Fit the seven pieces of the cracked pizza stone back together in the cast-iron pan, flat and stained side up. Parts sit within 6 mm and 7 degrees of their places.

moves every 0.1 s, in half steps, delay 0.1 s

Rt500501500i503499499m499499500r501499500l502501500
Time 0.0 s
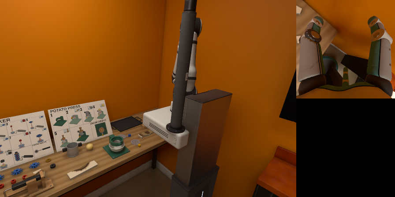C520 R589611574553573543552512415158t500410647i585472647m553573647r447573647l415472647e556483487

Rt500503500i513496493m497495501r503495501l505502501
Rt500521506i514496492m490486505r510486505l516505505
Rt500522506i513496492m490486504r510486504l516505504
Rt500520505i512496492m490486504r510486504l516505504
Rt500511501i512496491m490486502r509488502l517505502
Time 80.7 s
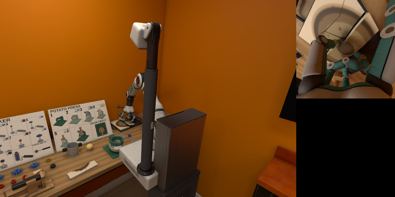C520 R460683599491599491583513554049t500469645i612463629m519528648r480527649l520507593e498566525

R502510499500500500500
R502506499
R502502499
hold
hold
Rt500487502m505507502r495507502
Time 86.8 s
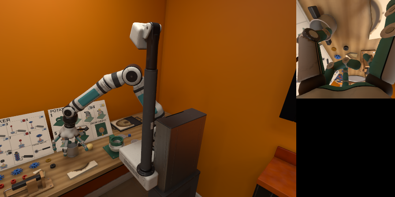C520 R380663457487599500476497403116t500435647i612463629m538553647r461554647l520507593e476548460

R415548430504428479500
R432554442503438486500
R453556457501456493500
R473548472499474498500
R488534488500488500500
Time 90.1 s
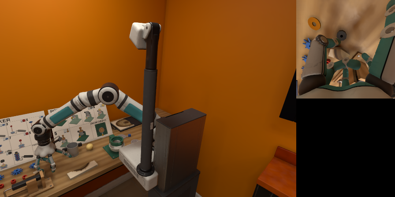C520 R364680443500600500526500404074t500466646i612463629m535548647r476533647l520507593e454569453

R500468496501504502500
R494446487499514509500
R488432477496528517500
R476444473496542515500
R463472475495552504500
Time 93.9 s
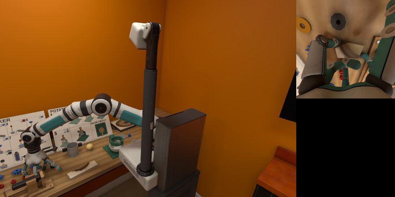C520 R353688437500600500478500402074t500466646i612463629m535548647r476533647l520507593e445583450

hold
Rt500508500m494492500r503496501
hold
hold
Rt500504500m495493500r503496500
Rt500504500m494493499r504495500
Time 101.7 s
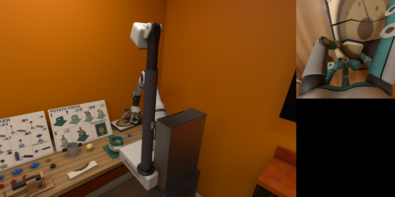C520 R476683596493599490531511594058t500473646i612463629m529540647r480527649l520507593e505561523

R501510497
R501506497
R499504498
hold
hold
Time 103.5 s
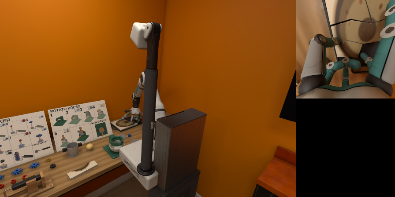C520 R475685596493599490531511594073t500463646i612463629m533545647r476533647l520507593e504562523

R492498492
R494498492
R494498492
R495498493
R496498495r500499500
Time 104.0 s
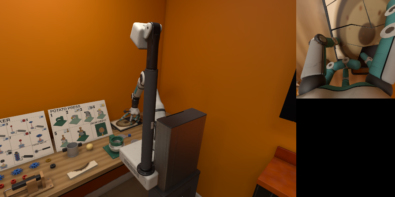C520 R473685594493599490531511595073t500463646i612463629m533545647r476534647l520507593e503561523

R498498496r500498500
Rr501497500
Rr501496500
R502496499r502496500
R504490500
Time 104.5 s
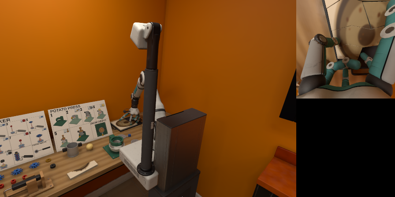C520 R473685594493599490531511595073t500463646i612463629m533545647r476533647l520507593e503561522

R504480498r503496499
R502470499r502498499
R502464499502502499500r500501500
R505458496r499503500
R512436488502506499500
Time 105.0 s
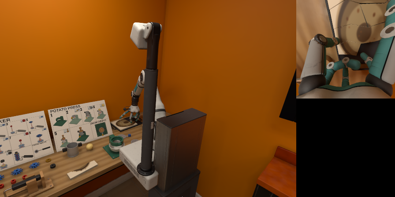C520 R474676593493599491532510594071t500463646i612463629m533544647r477531647l520507593e505558519

R524414481506514499500r499502500
R545408468517526504500
R562420456527534506500r499501500
R568442451534538507500
R569464453536540508500
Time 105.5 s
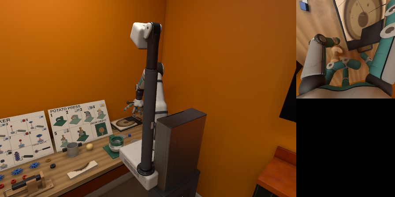C520 R486657586489599512553496584072t500463646i612463629m533544647r476533647l520507593e515541495

R573480458537542510500
R580488459537542510500
R591498459532546508500
R599506462525550509500
R605514470515552509500
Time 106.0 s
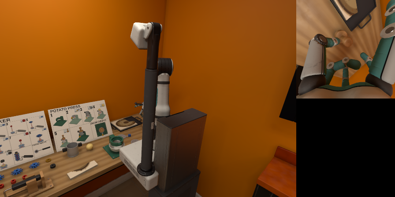C520 R511655575494588547586481547073t500463646i612463629m533544647r476533647l520507593e523534470

R610520477503552512500
R611526485494554511500
R611532494488554512500
R607536502479550511500
R604538510468548512500
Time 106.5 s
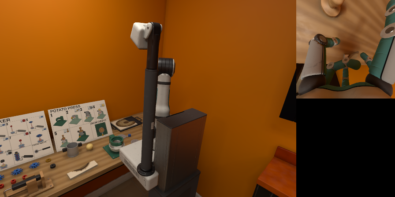C520 R537662573504592540599493507073t500463646i612463629m533544647r476533647l520507593e525535474

R598538517462546512500
R593538519460544513500
R587540521463540511500
R579542523469536509500
R564538518477530508500
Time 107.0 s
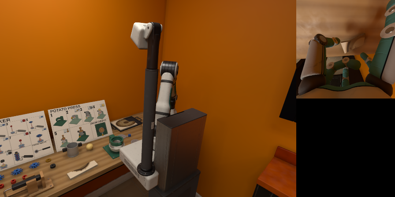C520 R561673577502600507595500470073t500463646i612463629m533544647r476533647l520507593e536544500

R549532514487524506500
R530524509494516502500
R515516504
R504508500499502498500
hold
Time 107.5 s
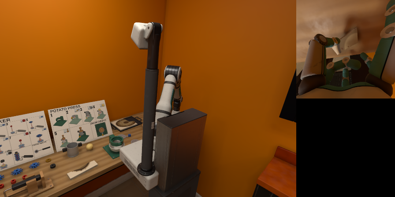C520 R568679580500600500591500458073t500463646i612463629m533544647r476533647l520507593e541549508

R499498498
hold
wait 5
Rm494493499r502497500
Rm495494500
Rm495494500r502497500
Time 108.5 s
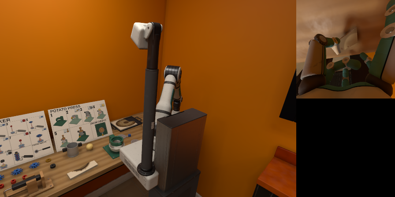C520 R568679580500600500591500458067t500463646i612463629m529539647r477531647l520507593e541549508

Rm496495500
Rm496495500
Rm496494500
Rm496494500
Rm497495500
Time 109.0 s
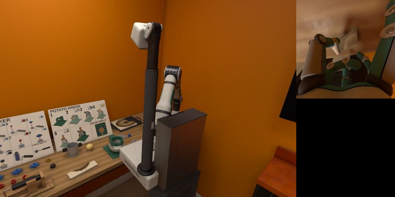C520 R568679580500600500591500458060t500463646i612463629m524533647r478530646l520507593e541549508

hold
hold
R499506498
R499514498
R497524499
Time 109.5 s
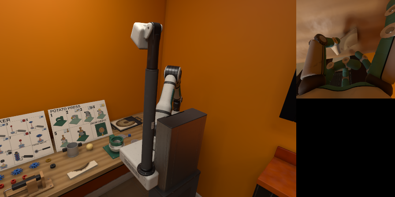C520 R568681580500600500591500458058t500463646i612463629m522530647r478530646l520507593e542550509

R497528499
R497528499
R497522499
R499514498
R499508498
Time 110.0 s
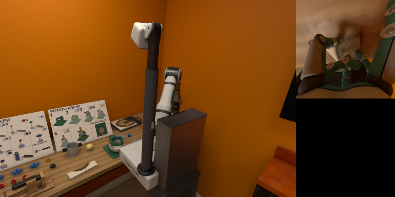C520 R568687580500600500591500458058t500463646i612463629m522530647r478530646l520507593e543553512

hold
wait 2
Rt500508500m497497501r503497501
hold
Rm497497501r503496501
Rt500503500m497495500r503496500
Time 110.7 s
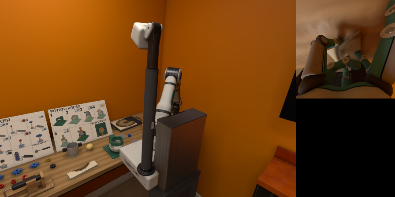C520 R568688580500600500591500458050t500469647i612463629m520528648r480528647l520507593e543553513

Rt500504500m497495499r503495500
Rt500505500m496494499r503495500
Rt500505500m496494499r503495500
Rt500506499r503494499
Rt500506497r503493498
Rt500506496
Rt500506495m498495498r502494498
Rt500506495
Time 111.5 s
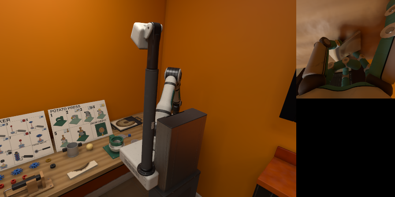C520 R568688580500600500591500458044t500471647i612463629m517525649r483525649l520507593e543553513

hold
hold
hold
hold
hold
R497496499
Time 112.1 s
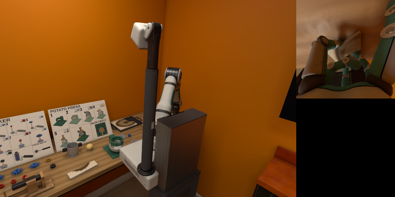C520 R568688580500600500591500458044t500471645i612463629m517525648r483525649l520507593e543553513

R497490499
R499482498
R501474497
R501474497
R499476498
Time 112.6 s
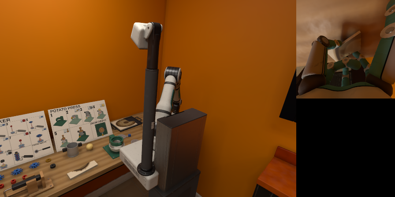C520 R568684580500600500591500458044t500471645i612463629m517525648r483524649l520507593e542551510

R499484498
hold
hold
hold
R496482495500496500500
R491464489502490499500
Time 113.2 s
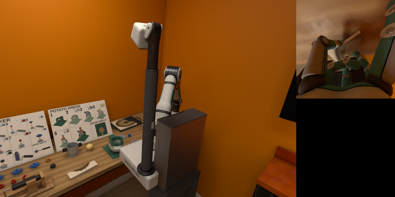C520 R567681580500600500591500459044t500471645i612463629m517525648r483524649l520507593e541550509

R471444469506472498500
R451436447507454497500
R438438435511442495500
R430450434516434491500
R426462438517432488500
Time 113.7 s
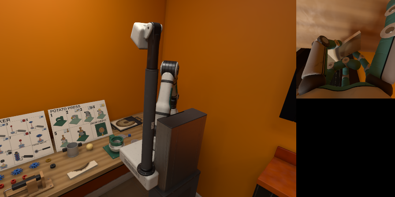C520 R555666567503599510600497500044t500471645i612463629m517525648r483524649l520507593e531538487

R425470443517432488500
R424476450512430488500
R422478455507428491500
R420480465504428489500
R420482471502428490500
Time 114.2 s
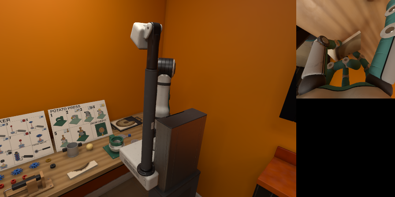C520 R534660554503597523578484560044t500471645i612463629m517525648r483524649l520507593e524534463

R419486478502426490500
R419488485504426489500
R421490493506428489500
R421490499506428489500
R424492506509428490500
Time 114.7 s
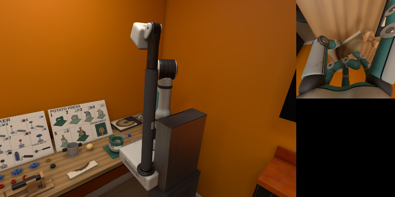C520 R512657550497596528521474594044t500471645i612463629m517525648r483524649l520507593e525534454

R427494512512430488500
R429498517517432488500
R431498521521432489500
R435500526525434487500
R437500531524434485500
